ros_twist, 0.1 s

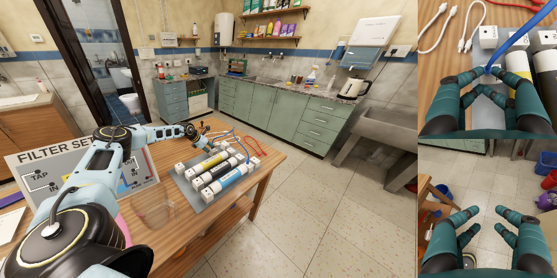R 539 -378 312, 67 -1 -74, -1 -100 0, 26, tips 18 -21 131, 19 21 131, -19 21 131, -19 -20 131. L 640 437 65, 60 -20 -77, -32 -95 0, 9, tips 19 13 130, 19 -12 130, -19 -13 131, -19 -3 126. Base. Head 37 34. Camera 125 54 571, 66 49 -57, 60 -80 0

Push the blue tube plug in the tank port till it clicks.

right_twist: {linear: {x: 0.000, y: 0.000, z: 0.000}, angular: {x: 0.00, y: 0.00, z: 0.00}}
right_gripper: {position: 0.026}
right_thumb: {thumb_x: 0.000, thumb_y: 0.000, thumb_z: 0.000}
right_index: {index_x: 0.000, index_y: 0.000, index_z: 0.000}
right_middle: {middle_x: 0.000, middle_y: 0.000, middle_z: 0.000}
right_ring: {ring_x: 0.000, ring_y: 0.000, ring_z: 0.000}
left_twist: {linear: {x: 0.000, y: 0.000, z: 0.000}, angular: {x: 0.00, y: 0.00, z: 0.00}}
left_gripper: {position: 0.000}
left_thumb: {thumb_x: 0.000, thumb_y: 0.000, thumb_z: 0.000}
left_index: {index_x: 0.000, index_y: -0.006, index_z: 0.014}
left_middle: {middle_x: 0.000, middle_y: 0.000, middle_z: 0.016}
left_ring: {ring_x: 0.000, ring_y: 0.027, ring_z: 0.042}
cmd_vel: {linear: {x: 0.000, y: 0.000}, angular: {z: 0.00}}
head: {pan: 0.00, tilt: 0.00}
